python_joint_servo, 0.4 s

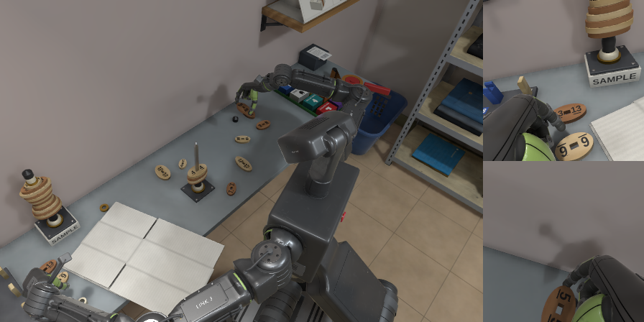R joints 73 94 -61 116 82 -62 54, 441 -405 163, 13 34 -93, 93 -38 0, 45, tips 15 6 125, 15 87 126, 6 45 62, -10 42 56, -22 42 51. L joints 77 63 -79 56 111 -51 -7, 599 469 47, 3 -37 -93, -100 -6 -1, 33, tips 15 -13 124, 15 -80 126, 7 -43 74, -10 -40 66, -21 -39 59. Torso joints 294. Base. Camera -46 650 1123, 27 -61 -74, -88 -47 6
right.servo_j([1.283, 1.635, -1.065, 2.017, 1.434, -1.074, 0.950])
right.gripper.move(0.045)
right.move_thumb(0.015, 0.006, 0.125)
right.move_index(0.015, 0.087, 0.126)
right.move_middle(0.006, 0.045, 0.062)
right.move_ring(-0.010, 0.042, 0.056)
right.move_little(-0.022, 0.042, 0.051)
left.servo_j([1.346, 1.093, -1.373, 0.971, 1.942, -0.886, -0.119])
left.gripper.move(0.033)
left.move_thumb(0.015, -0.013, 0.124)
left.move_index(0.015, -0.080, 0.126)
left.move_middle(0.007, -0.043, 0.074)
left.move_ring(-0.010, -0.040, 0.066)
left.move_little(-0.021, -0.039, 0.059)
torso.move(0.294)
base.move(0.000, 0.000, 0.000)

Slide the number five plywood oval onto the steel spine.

right.servo_j([1.352, 1.440, -0.966, 1.909, 1.743, -1.226, 0.499])
right.gripper.move(0.030)
right.move_thumb(0.016, 0.018, 0.125)
right.move_index(0.016, 0.075, 0.126)
right.move_middle(0.006, 0.045, 0.063)
right.move_little(-0.021, 0.041, 0.051)
left.move_middle(0.007, -0.043, 0.075)
left.move_little(-0.021, -0.039, 0.060)
